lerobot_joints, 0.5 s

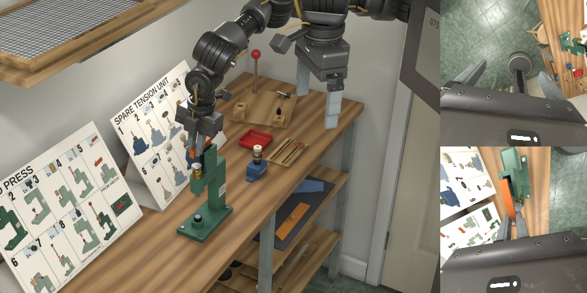R joints 97 6 -118 52 -73 14 96, 677 -189 263, 9 -11 -99, -66 74 -14, 11. L joints 141 8 -144 63 -84 63 122, 576 262 618, 0 0 -100, 0 -100 0, 110. Torso joints 931. Camera 1035 1192 1189, -25 -80 -54, -96 29 0
{"right_j1.pos": 97.0, "right_j2.pos": 6.1, "right_j3.pos": -118.2, "right_j4.pos": 52.5, "right_j5.pos": -72.8, "right_j6.pos": 13.9, "right_j7.pos": 96.1, "right_grip.pos": 10, "left_j1.pos": 141.5, "left_j2.pos": 8.2, "left_j3.pos": -144.5, "left_j4.pos": 63.4, "left_j5.pos": -83.8, "left_j6.pos": 62.9, "left_j7.pos": 122.3, "left_grip.pos": 100, "t1.pos": 930.6}

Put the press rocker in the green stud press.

{"right_j1.pos": 96.2, "right_j2.pos": 6.1, "right_j3.pos": -118.1, "right_j4.pos": 52.5, "right_j5.pos": -72.5, "right_j6.pos": 13.3, "right_j7.pos": 96.3, "right_grip.pos": 0, "left_j1.pos": 141.5, "left_j2.pos": 8.3, "left_j3.pos": -144.5, "left_j4.pos": 63.5, "left_j5.pos": -83.8, "left_j6.pos": 62.9, "left_j7.pos": 122.3, "left_grip.pos": 100, "t1.pos": 930.6}
